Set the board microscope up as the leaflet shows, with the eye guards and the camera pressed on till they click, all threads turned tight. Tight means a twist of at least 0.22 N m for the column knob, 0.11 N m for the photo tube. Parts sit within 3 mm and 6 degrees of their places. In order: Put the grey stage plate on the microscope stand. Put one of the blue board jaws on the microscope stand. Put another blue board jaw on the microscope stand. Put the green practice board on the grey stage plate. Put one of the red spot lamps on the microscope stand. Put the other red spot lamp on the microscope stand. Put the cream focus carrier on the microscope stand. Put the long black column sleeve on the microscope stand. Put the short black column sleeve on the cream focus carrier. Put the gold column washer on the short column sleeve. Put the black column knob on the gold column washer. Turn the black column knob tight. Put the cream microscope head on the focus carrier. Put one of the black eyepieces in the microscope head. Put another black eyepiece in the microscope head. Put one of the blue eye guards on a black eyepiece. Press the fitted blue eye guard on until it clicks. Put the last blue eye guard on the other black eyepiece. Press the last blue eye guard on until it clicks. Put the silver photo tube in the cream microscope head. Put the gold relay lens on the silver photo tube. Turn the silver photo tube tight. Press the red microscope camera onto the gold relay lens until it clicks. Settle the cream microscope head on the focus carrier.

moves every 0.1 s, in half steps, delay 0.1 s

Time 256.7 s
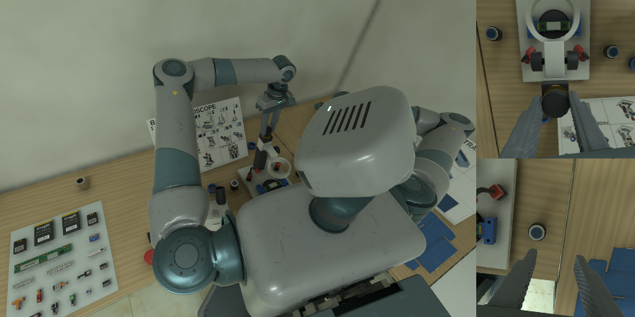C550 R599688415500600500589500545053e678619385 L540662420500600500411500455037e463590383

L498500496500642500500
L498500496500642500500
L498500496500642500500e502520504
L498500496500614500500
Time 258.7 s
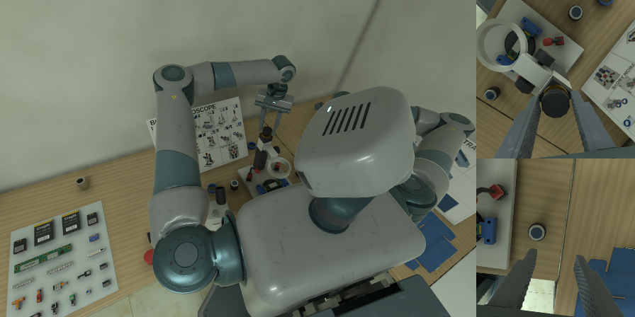C550 R599688415500600500589500545053e678619385 L540663420500600500402500521044e463593383

L500498498500356500500e508480498
L500498496500354500500
L500498498500354500500e508474496
L498498496500352500500
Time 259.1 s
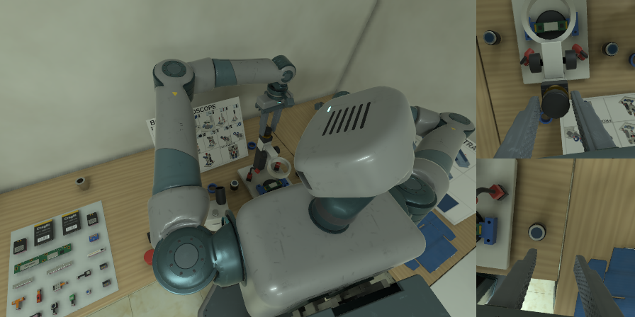C550 R599688415500600500589500545053e678619385 L540663420500600500419500441044e463590383

L498498496500352500500
L498498496500352500500e510474496
L498498498500352500500
L498498498500352500500
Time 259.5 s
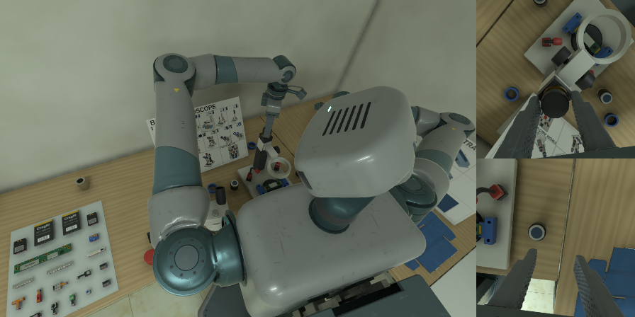C550 R599688415500600500589500545053e678619385 L540663419500600500493500400044e464585382

L500498498500352500500e514470494
L500498496500352500500
L500498496500352500500
L498498496500352500500e518466491
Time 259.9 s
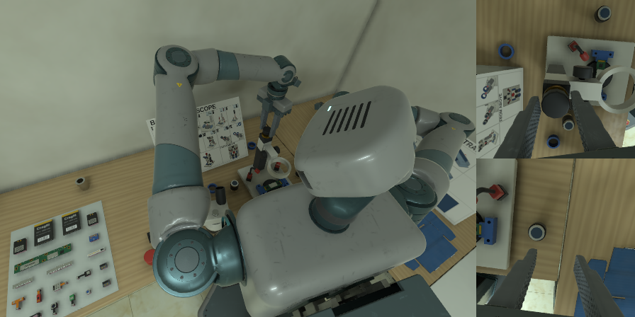C550 R599688415500600500589500545053e678619385 L540663420500600500579500438044e466578380

L498498498500352500500
L498496498502352500500
L498496498502352500500e524460487
L498498496500352500500
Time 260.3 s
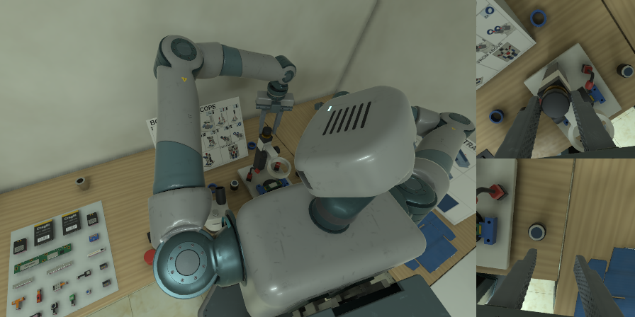C550 R599688415500600500589500545053e678619385 L540663420500600500599500510044e468573379

L498498498500352498500e530458485
L498498498500358498500
L498496498500396500500
L500496496500442500488
